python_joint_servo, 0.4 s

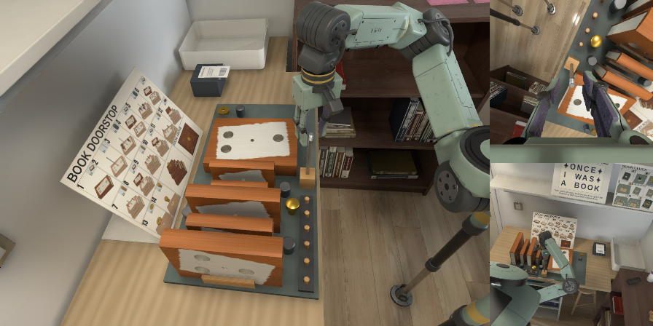R joints 61 113 -55 114 -54 109 -70, 570 25 1074, 0 0 -100, 69 72 0, 40. Torso joints 608. Base. Camera 424 522 1570, 37 -53 -76, -88 -47 -10
arm.servo_j([1.061, 1.967, -0.967, 1.985, -0.934, 1.902, -1.219])
arm.gripper.move(0.040)
torso.move(0.608)
base.move(0.000, 0.000, 0.000)

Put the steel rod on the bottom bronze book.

arm.servo_j([1.070, 1.926, -1.003, 2.046, -0.973, 1.864, -1.207])
